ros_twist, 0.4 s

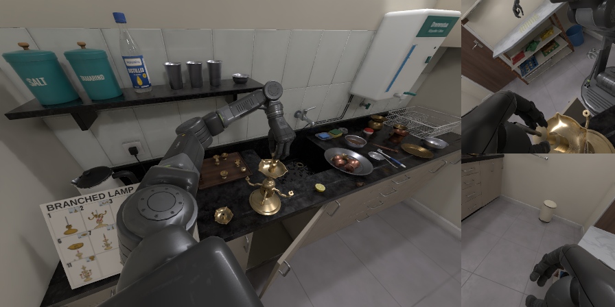R 96 -732 221, 9 32 -94, 96 -27 0, 19, tips 15 30 124, 23 64 125, 7 64 125, -10 40 66, -22 39 59. L 427 367 302, 0 -1 -100, 16 99 -1, 16, tips 15 -31 124, 25 -61 125, 7 -63 125, -10 -43 56, -22 -41 51. Base. Head 57 38. Camera 35 71 665, 43 66 -62, 84 -54 0

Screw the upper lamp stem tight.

right_twist: {linear: {x: 0.001, y: 0.000, z: 0.000}, angular: {x: 0.00, y: 0.00, z: 0.00}}
right_gripper: {position: 0.019}
right_thumb: {thumb_x: 0.000, thumb_y: 0.000, thumb_z: 0.000}
right_index: {index_x: 0.000, index_y: 0.000, index_z: 0.000}
right_middle: {middle_x: 0.000, middle_y: 0.000, middle_z: 0.000}
right_ring: {ring_x: 0.000, ring_y: 0.000, ring_z: 0.000}
right_little: {little_x: 0.000, little_y: 0.000, little_z: 0.000}
left_twist: {linear: {x: 0.002, y: 0.001, z: 0.000}, angular: {x: 0.01, y: -0.01, z: 0.69}}
left_gripper: {position: 0.020}
left_thumb: {thumb_x: 0.003, thumb_y: 0.035, thumb_z: 0.008}
left_index: {index_x: 0.005, index_y: -0.021, index_z: 0.005}
left_middle: {middle_x: 0.000, middle_y: -0.018, middle_z: 0.005}
left_ring: {ring_x: 0.000, ring_y: 0.000, ring_z: 0.000}
left_little: {little_x: 0.000, little_y: 0.000, little_z: 0.000}
cmd_vel: {linear: {x: 0.000, y: 0.000}, angular: {z: 0.000}}
head: {pan: 0.00, tilt: 0.00}
